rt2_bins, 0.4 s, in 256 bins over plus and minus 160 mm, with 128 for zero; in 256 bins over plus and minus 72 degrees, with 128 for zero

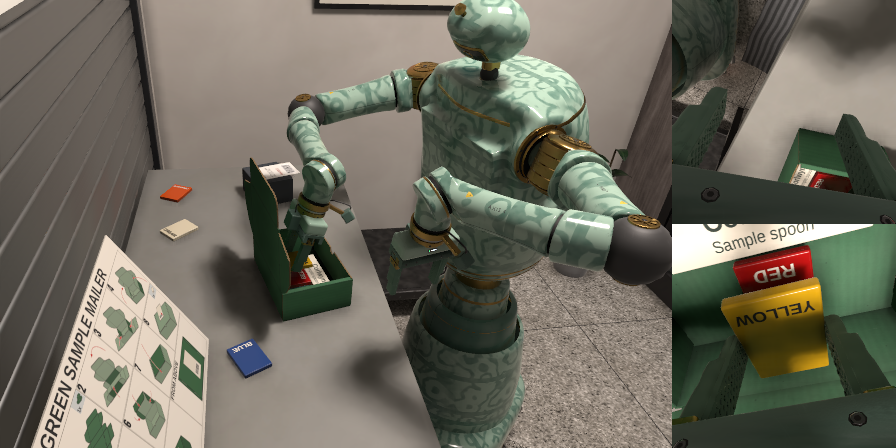R 523 -26 76, 32 -2 -95, 2 100 -1, 57. L 378 235 163, -1 -18 -98, 100 0 -1, 80. Base. Camera 856 899 790, -36 -77 -53, -92 40 5

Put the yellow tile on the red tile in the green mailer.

0 130 128 105 128 129 127 146 128 128 128 128 128 128 69 128 128 128
